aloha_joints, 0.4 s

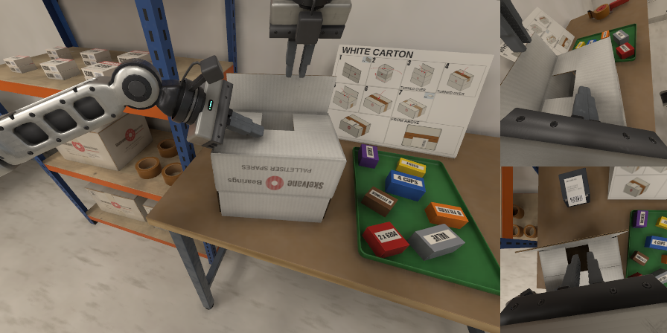R joints 113 6 -88 62 -88 90 50, 561 -1 296, 36 4 -93, 11 -99 0, 14. L joints 69 53 -61 114 92 -48 128, 475 62 205, 36 -78 -52, -82 0 -57, 0. Torso joints 325. Base. Head 10 41. Camera 122 14 426, 74 13 -66, 17 -99 0
[1.201, 0.917, -1.066, 1.998, 1.597, -0.830, 2.238, 0.00, 1.968, 0.113, -1.541, 1.087, -1.538, 1.579, 0.869, 0.13, 0.325, 0.000, 0.000, 0.000, 0.168, 0.723]

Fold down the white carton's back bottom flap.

[1.201, 0.916, -1.071, 1.995, 1.596, -0.836, 2.241, 0.00, 1.924, 0.150, -1.602, 1.126, -1.720, 1.359, 0.895, 0.00, 0.325, 0.000, 0.000, 0.000, 0.168, 0.722]
